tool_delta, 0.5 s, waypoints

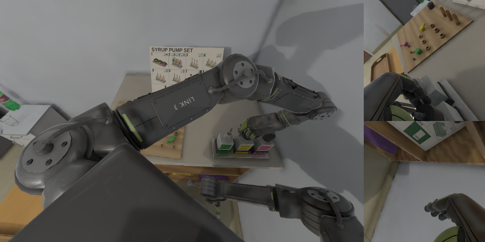R 193 732 52, 23 75 -62, 58 40 70, 96, tips 15 -12 123, 21 106 124, 4 106 125, -13 107 122, -28 104 102. L 279 476 287, 0 100 -1, 99 0 -13, 38, tips 15 -20 124, 24 -73 125, 6 -73 125, -10 -40 66, -21 -39 60. Base. Head 37 53. Camera 1418, 0 80 60, 100 0 0

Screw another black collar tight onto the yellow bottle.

R500500500500500500500t500500500i500500500r500500500 L501499500500500570482t500497500i500507500m500503500r500500499l500500499 B500500500
